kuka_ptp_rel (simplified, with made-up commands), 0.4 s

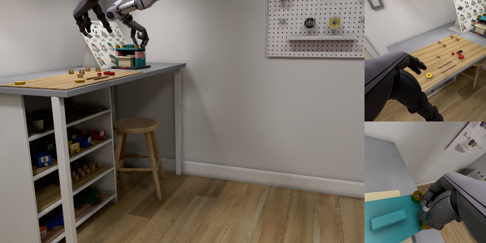R joints 13 17 62 -8 -104 136, 355 -503 933, 0 0 -100, -81 -58 0, 10, tips 16 37 122, 21 57 123, 5 67 125, -12 41 59, -27 38 54. L joints -55 15 135 38 -46 -7, 160 199 1010, -12 -41 -90, -98 22 3, 96, tips 15 10 124, 26 -104 125, 5 -104 126, -11 -40 66, -27 -38 59. Torso joints 774. Base. Camera -584 1328 998, 34 -91 -24, -94 -35 -1

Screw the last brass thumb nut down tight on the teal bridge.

R: GRIP(53.6)
R: SET_thumb({thumb_x 0.7, thumb_y -16.1, thumb_z 0.4})
R: SET_index({index_x 1.4, index_y 17.6, index_z 0.4})
R: SET_middle({middle_x 0.0, middle_y 6.8, middle_z -0.2})
R: SET_ring({ring_x 0.2, ring_y -1.4, ring_z 3.8})
R: SET_little({little_x 0.5, little_y -1.0, little_z 4.3})
L: PTP_REL {A1 0.05, A2 -0.08, A3 0.01, A4 -0.01, A5 -0.08, A6 -0.04}
